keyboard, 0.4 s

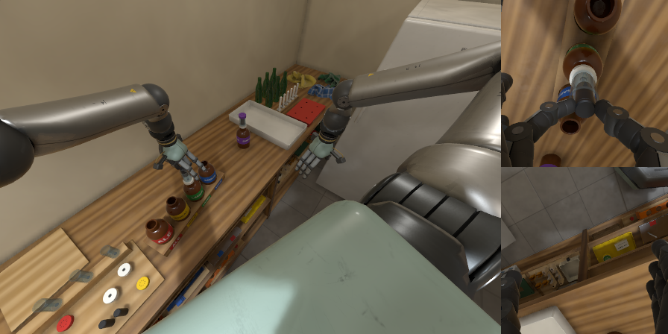R 267 561 446, 1 100 0, -85 1 -52, 126, tips 0 -75 145, 23 74 147, 0 74 147, -23 74 147. L -271 541 414, -2 100 2, -95 -2 31, 17, tips 0 19 145, 23 -77 145, 0 -16 146, -23 -86 142. Base. Camera 1659, 0 79 61, 100 0 0

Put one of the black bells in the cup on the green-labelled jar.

L> f3 x14
